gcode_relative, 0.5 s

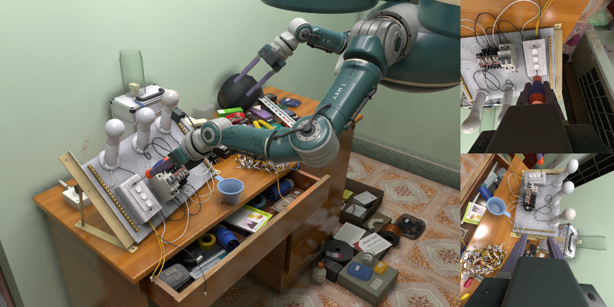R 439 96 431, 43 57 -69, 75 19 63, 42. L 410 465 329, 74 17 -65, -20 98 2, 25. Camera -317 1025 909, 56 -65 -51, -75 -66 0

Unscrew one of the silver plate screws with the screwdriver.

T2 G91 G1 X0.6 Y-0.7 Z1.8 A-46.7 B7.4 C40.9 S0.0
